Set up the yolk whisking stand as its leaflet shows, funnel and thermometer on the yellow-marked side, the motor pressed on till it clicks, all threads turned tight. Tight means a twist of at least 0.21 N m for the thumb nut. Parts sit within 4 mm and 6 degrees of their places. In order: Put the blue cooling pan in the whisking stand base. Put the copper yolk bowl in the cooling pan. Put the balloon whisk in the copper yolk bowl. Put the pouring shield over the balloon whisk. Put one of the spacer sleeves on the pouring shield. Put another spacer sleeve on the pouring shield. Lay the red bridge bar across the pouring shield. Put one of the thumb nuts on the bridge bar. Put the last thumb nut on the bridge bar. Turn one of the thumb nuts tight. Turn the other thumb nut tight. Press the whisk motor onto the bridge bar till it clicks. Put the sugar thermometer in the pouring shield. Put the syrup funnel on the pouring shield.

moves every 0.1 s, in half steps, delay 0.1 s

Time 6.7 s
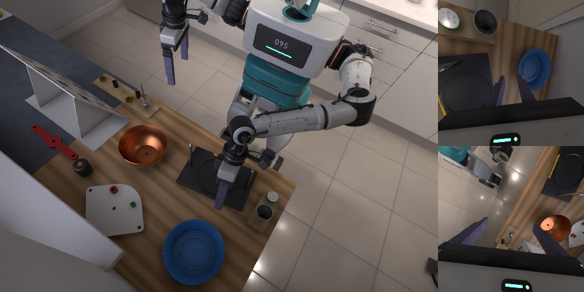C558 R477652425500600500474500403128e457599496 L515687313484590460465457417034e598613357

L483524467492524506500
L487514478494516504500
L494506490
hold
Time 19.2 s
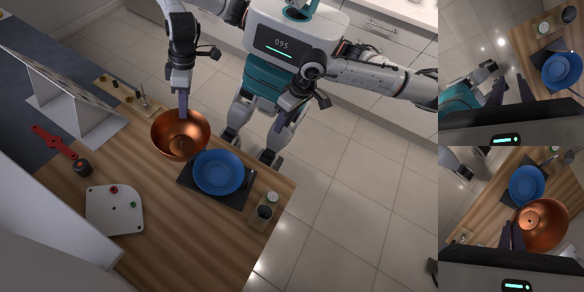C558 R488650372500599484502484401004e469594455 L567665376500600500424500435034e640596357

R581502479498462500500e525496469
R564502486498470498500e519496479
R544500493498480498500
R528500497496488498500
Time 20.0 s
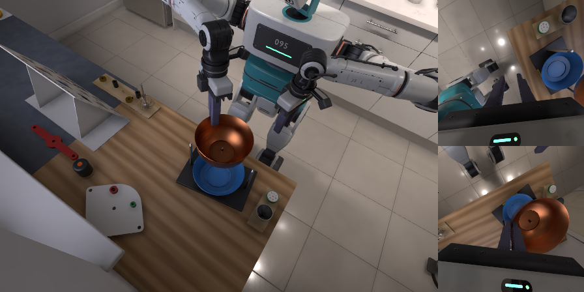C558 R509650367505599485535484408004e476593446 L567665376500600500424500435034e640596357

hold
hold
R500528500
R502560500
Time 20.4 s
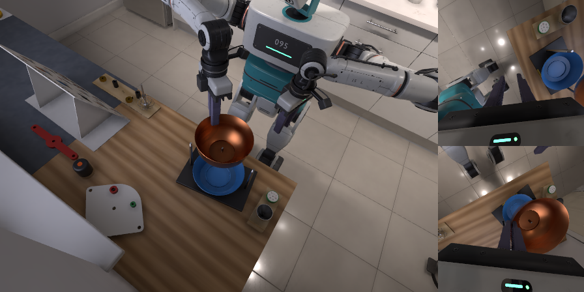C558 R509650367506599485535484408004e475594446 L567665376500600500424500435034e640596357

R500582502498500498500
R500586500
R500592500
R502590500e492532490
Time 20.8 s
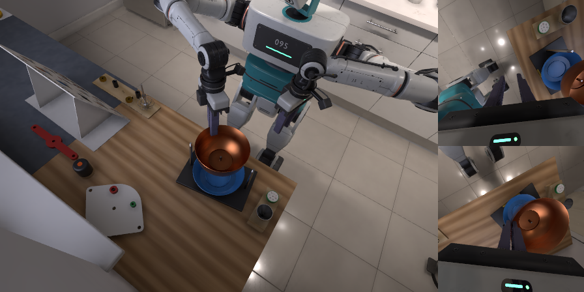C558 R509666367506599484535483408004e472600446 L567665376500600500424500435034e640596357

R502582500
R500570500
R500552500
R500536500
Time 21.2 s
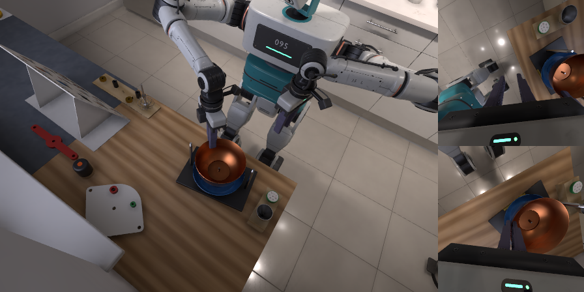C558 R509686367506599484535483408004e470609443 L567665376500600500424500435034e640596357

R502522500
R500516500
R500508500
hold
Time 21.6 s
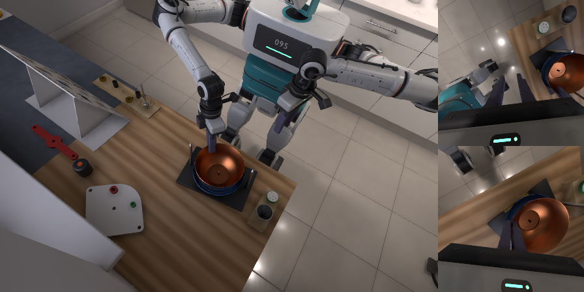C558 R509691367506599484535483408004e469611443 L567665376500600500424500435034e640596357

hold
R500500500500500500530
hold
hold
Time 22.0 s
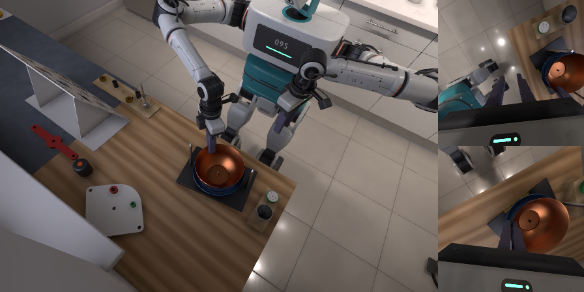C558 R509692367506599484535483408004e470611443 L567665376500600500424500435034e640596357

hold
hold
hold
hold
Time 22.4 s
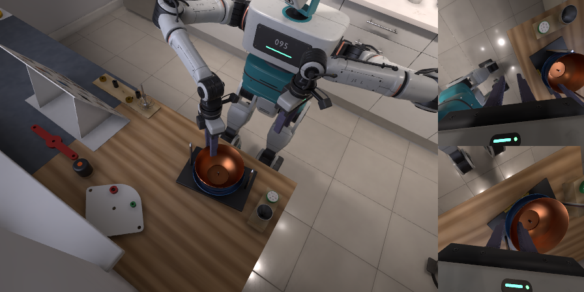C558 R509692367506598484535483408034e469611443 L567665376500600500424500435034e640596357

hold
R498472504
R494448510
R485444521500502500500
R471456533502504500500
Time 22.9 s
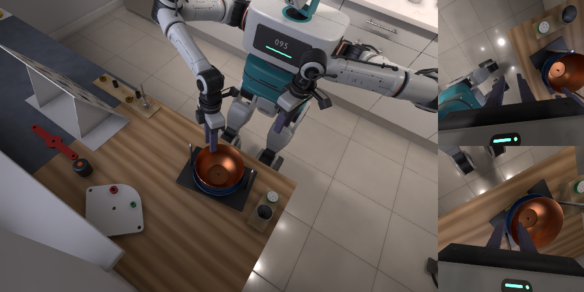C558 R508683370506598484534483408034e468607446 L568665376500600500424500435034e640596357

R452466550502510502500e474476553
R438472564504514502500e468480567
R428474570506516500500e467488575
R424476571506518500500
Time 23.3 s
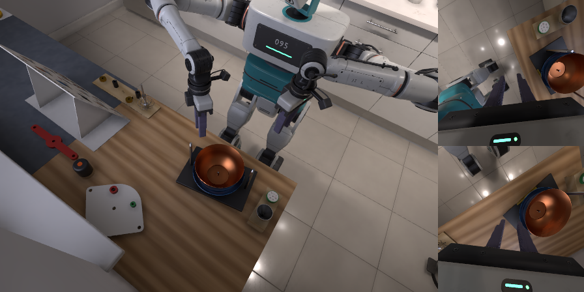C558 R497677380504599485527484405034e463604456 L568665376500600500424500435034e640596357

R422480569506520502500
R422484567506520502500
R418486563506522502500
R414490561508522502500e488502562
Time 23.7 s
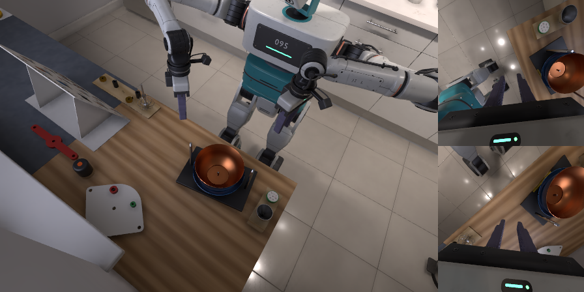C558 R477673396501599488511488401034e455605477 L567665376500600500424500435034e640596357

R414492561508522500500
R416492561508524500500
R416492563508524500500
R418492567508524502500
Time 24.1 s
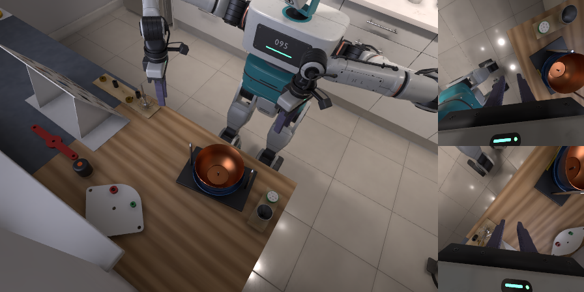C558 R461671408500600493495493400034e454606486 L567665376500600500424500435034e640596357

R424490569506524502500
R432488570506524500500e502506548
R444490562506522500500e503504540
R456490550506518500500
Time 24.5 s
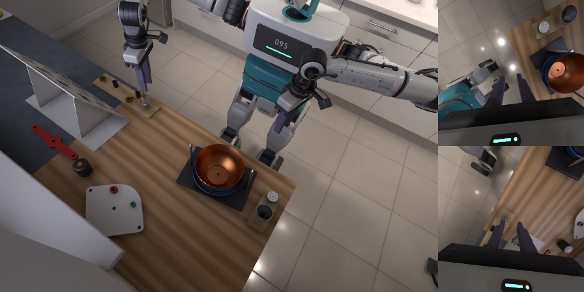C558 R445669423500600497478497403034e453609498 L567665376500600500424500435034e640596357

R469494535506512500500
R481496521504506500500
hold
R498500502
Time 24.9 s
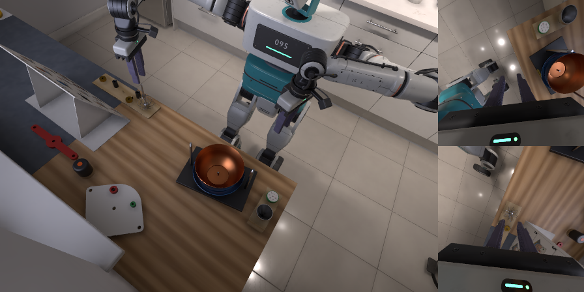C558 R439668429500600500470500405034e453611502 L567665376500600500424500435034e640596357

hold
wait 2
R502524500500502500500
R502548500
R500558500
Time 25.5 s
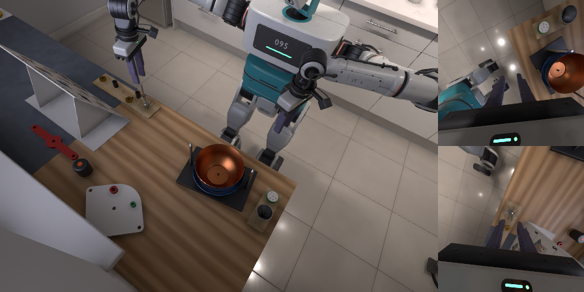C558 R439671430500600500469500405034e453613503 L568665376500600500424500435034e640596357

R500554500
R500542500
R500528500
R500514500
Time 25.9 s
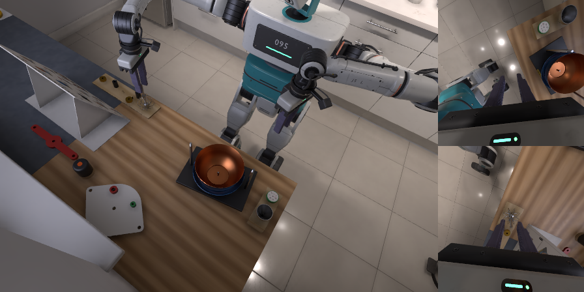C558 R439681429500600500469500405034e452615503 L567665376500600500424500435034e640596357

hold
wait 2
R500500500500500500466
hold
hold
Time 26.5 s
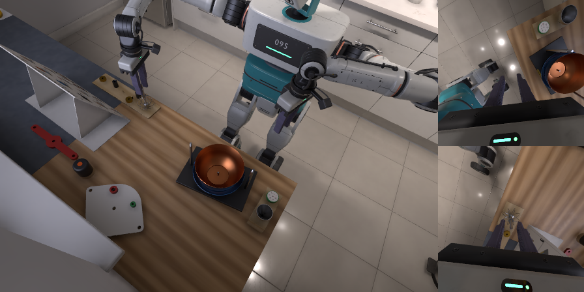C558 R439683429500600500469500405034e452616504 L567665376500600500424500435034e640596357

hold
hold
hold
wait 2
R500470500500498500500
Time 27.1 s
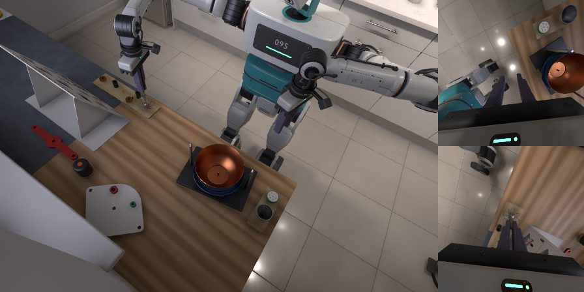C558 R439683429500600500469500405007e452616504 L567665376500600500424500435034e640596357

R502444500500494500500
R510436494500490502500e504476494
R520442489500486502500e504474488
R531440483500482500500e503474482
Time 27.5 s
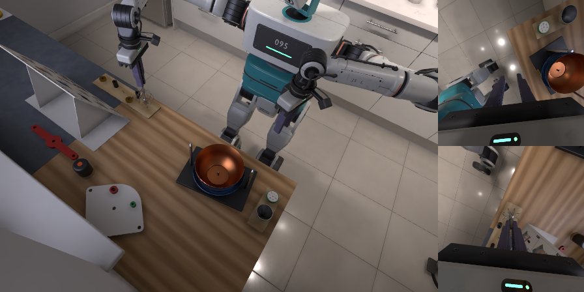C558 R440673429500600500473500404007e453613503 L567665376500600500424500435034e640596357

R537436479500480498500e505470478
R537436481500480500500
R530442485500482500500
R520458489500488500500
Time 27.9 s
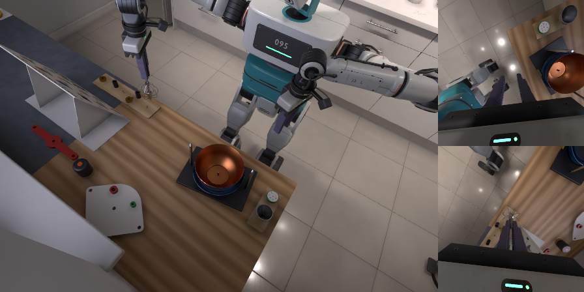C558 R448658425499600500489499401007e454606498 L568665376500600500424500435034e640596357

R512476494500492500500
R506490496
hold
hold
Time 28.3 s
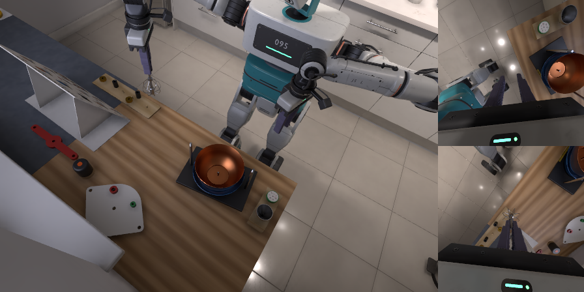C558 R451654424499600500494499400007e455604497 L567665376500600500424500435034e640596357

hold
B504500500
B517500500
B532500500
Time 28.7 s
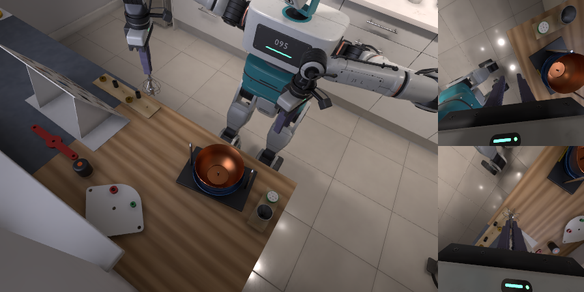C558 R450653423499600499494499400007e454604496 L567664375500600500424500435034e640596356

R498504496502500498500 B541500500
R498502498 B541500500
B530500500
B513500501
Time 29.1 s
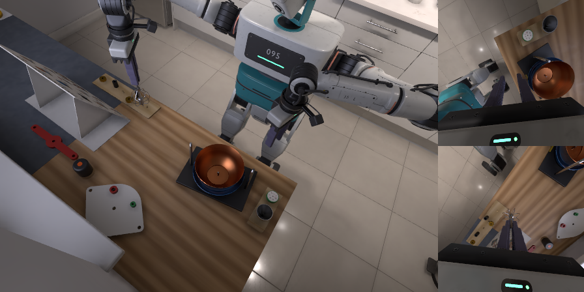C558 R441654408500600500494500400007e446604483 L558665361500600501424500435034e632596343

L502498504498502500500 B501500508
B498500520
R502500498 L502500500 B499500535
R500502494 B500500548
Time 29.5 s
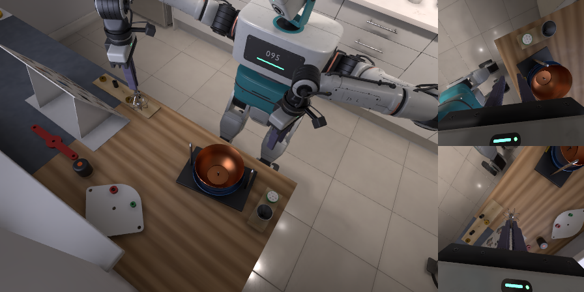C558 R443654400500600499500499400007e443604473 L562665359500600500427500431034e636596344

L502500498 B500500559
R502498500 L502498500500498500500 B500500566
L502500500 B500500571
B500500573
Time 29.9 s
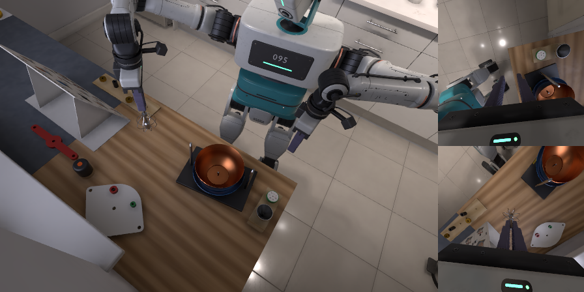C558 R454654378500600500516500401007e441604454 L578665358500600500440500420034e651596353

B500500571
B500500566
B500500559
B500500549
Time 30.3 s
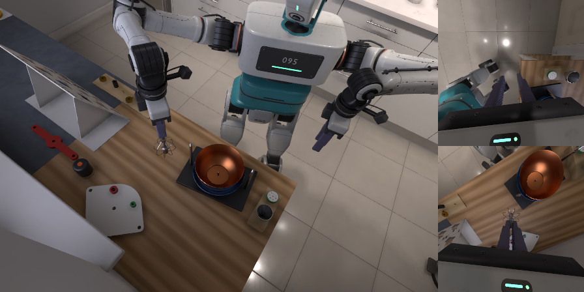C558 R474654353500600500539500408007e446604420 L600665361500600500460500408034e674596376

B500500537
B500500523
R498500502 L498500500
hold
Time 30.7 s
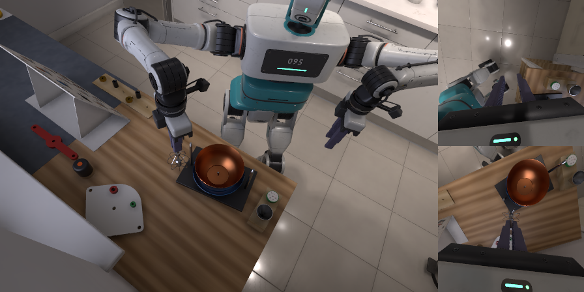C558 R482654345500600500546500411007e448604410 L607665364500600500468500405034e679596384

L498500500500502500500
hold
L500500500500500500500
hold
R498500500
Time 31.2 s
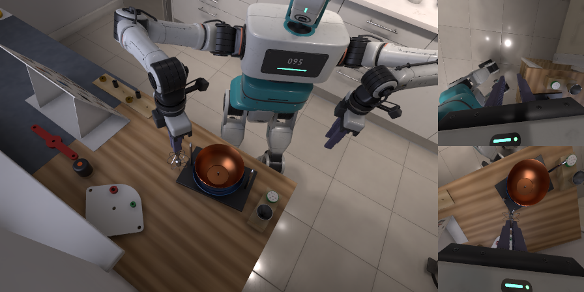C558 R482654345500600500545500411007e448604411 L606665364500600500467500406034e679596384

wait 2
R504498498
R522484493500494500500
R542472489500486500500
R562470492500480500500
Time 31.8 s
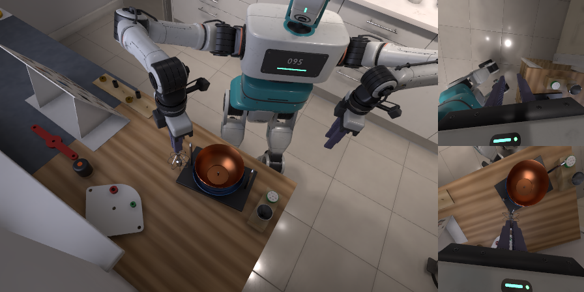C558 R483652345500600500547500412007e449603409 L606665364500600500467500406034e679596384

R576474503500478500500
R584478513500474500500
R591484521500472500500e529474477
R585494521500474498500e527476481
